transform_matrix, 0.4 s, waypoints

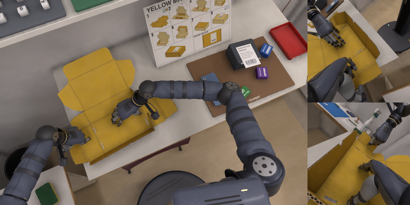R 510 17 874, 2 2 -100, 4 100 2, 96, tips 15 -10 123, 21 100 126, 3 108 124, -12 105 122, -28 102 104. L 502 275 903, 1 37 -93, -1 93 37, 29, tips 16 -16 107, 16 -78 107, 6 -43 74, -10 -40 66, -22 -39 60. Base. Camera 173 81 1945, 31 -18 -94, -49 -87 0
right matrix: -0.999 0.044 0.018 0.510 0.044 0.999 0.016 0.017 -0.017 0.017 -1.000 0.874; gripper: 0.096; thumb: 0.015 -0.010 0.123; index: 0.021 0.100 0.126; middle: 0.003 0.108 0.124; ring: -0.012 0.105 0.122; little: -0.028 0.102 0.104
left matrix: -1.000 -0.005 0.006 0.502 -0.003 0.929 0.371 0.275 -0.008 0.371 -0.929 0.903; gripper: 0.029; thumb: 0.016 -0.016 0.107; index: 0.016 -0.078 0.107; middle: 0.006 -0.043 0.074; ring: -0.010 -0.040 0.066; little: -0.022 -0.039 0.060
base: 0.000 0.000 0.000

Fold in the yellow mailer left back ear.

right matrix: -0.999 0.040 -0.001 0.509 0.040 0.999 -0.020 0.014 0.001 -0.020 -1.000 0.857; gripper: 0.081; thumb: 0.015 -0.003 0.126; index: 0.021 0.101 0.126; middle: 0.004 0.101 0.126; ring: -0.012 0.105 0.121; little: -0.028 0.103 0.103
left matrix: -1.000 -0.011 0.000 0.505 -0.009 0.872 0.489 0.258 -0.005 0.489 -0.872 0.928; gripper: 0.024; thumb: 0.015 -0.021 0.104; ring: -0.010 -0.040 0.067; little: -0.021 -0.039 0.060
base: 0.000 0.000 -0.001
